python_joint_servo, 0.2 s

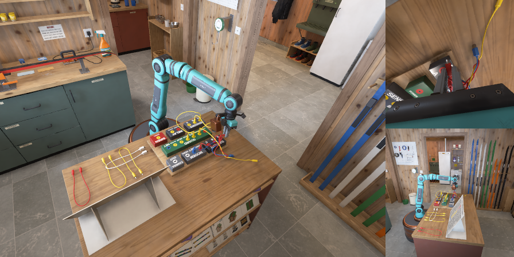R joints -38 5 93 -9 78 119, 607 378 106, 13 -9 -99, 98 18 11, 12. Base. Camera 1442 -65 979, -71 20 -67, 23 97 4
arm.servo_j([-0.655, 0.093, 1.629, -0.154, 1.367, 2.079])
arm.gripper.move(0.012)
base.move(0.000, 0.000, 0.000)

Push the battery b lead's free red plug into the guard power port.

arm.servo_j([-0.660, 0.093, 1.629, -0.166, 1.374, 2.085])
arm.gripper.move(0.000)
